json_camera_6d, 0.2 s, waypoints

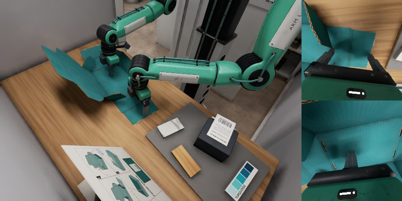R -205 -138 891, -8 71 70, 60 60 -53, 0. L -55 7 764, -9 58 81, 52 72 -46, 110. Base. Camera 642, 6 -62 -78
{"right": {"position": [-0.205, -0.138, 0.891], "rotation": [0.794, -0.382, 0.473, 0.603, 0.597, -0.529], "gripper": 0.000}, "left": {"position": [-0.055, 0.007, 0.764], "rotation": [0.850, -0.382, 0.362, 0.519, 0.722, -0.457], "gripper": 0.110}, "base": [0.000, 0.000, 0.000]}

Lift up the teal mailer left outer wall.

{"right": {"position": [-0.206, -0.131, 0.900], "rotation": [0.794, -0.379, 0.476, 0.603, 0.597, -0.529], "gripper": 0.000}, "left": {"position": [-0.046, 0.028, 0.767], "rotation": [0.851, -0.381, 0.362, 0.518, 0.722, -0.458], "gripper": 0.110}, "base": [0.001, 0.001, 0.000]}
